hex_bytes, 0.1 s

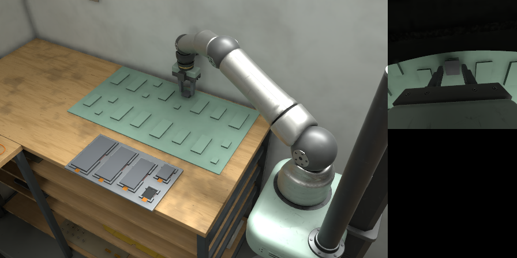R -43 956 1259, 1 100 0, 87 0 -50, 45. Base. Camera 990, -1 69 73, 100 1 0

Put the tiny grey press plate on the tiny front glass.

7FE80481280080080096C800800800
